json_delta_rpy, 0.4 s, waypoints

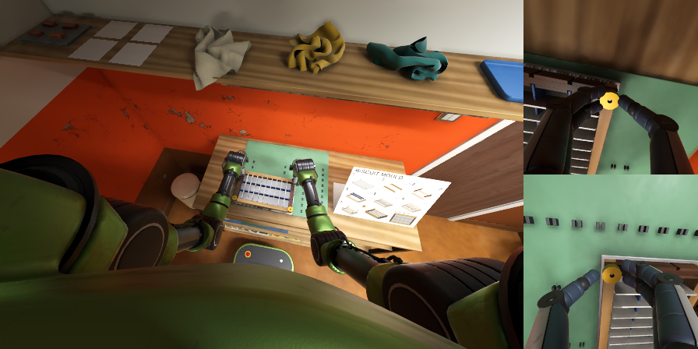R 560 -98 886, -8 -1 -100, -98 -15 9, 31, tips 0 -25 145, 12 23 147, -12 24 147. L 568 211 883, 0 0 -100, 100 9 0, 17, tips 0 18 145, 12 -15 146, -12 -16 146. Base. Camera 97 11 1789, 45 8 -89, 18 -98 0

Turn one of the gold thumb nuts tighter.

{"right": {"position": {"x": -0.8, "y": 0.4, "z": 0.5}, "rotation": {"roll": 0.1, "pitch": 0.0, "yaw": -0.3}, "grip": 0.23, "thumb": {"thumb_x": 0.0, "thumb_y": 2.5, "thumb_z": 0.0}, "index": {"index_x": 0.0, "index_y": -2.4, "index_z": 0.0}, "middle": {"middle_x": 0.0, "middle_y": -3.0, "middle_z": 0.0}}, "left": {"position": {"x": -0.7, "y": 0.6, "z": 1.1}, "rotation": {"roll": -0.3, "pitch": 0.1, "yaw": 0.3}, "grip": 0.01, "thumb": {"thumb_x": 0.0, "thumb_y": -11.1, "thumb_z": -4.4}, "index": {"index_x": 0.0, "index_y": 8.1, "index_z": -2.9}, "middle": {"middle_x": 0.0, "middle_y": 8.5, "middle_z": -3.0}}, "base": {"forward": 0.1, "left": 0.5, "turn_left": 0.0}}
